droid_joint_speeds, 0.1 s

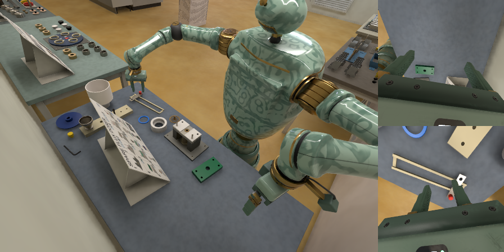R joints 89 68 -97 81 115 -88 -23, 490 -484 120, 0 0 -100, 88 -47 0, 46. L joints 137 70 -118 107 -115 117 -94, 435 389 329, 0 1 -100, 100 0 0, 110. Torso joints 307. Base. Camera 730 436 792, -39 -57 -73, -86 50 7

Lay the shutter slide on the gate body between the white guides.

[-0.28, 0.14, -0.01, -0.55, 0.09, 0.34, 0.50, 0.58, 0.00, 0.00, 0.00, 0.00, 0.00, 0.00, 0.00, 0.00, 0.000, 0.000, 0.000, 0.00]
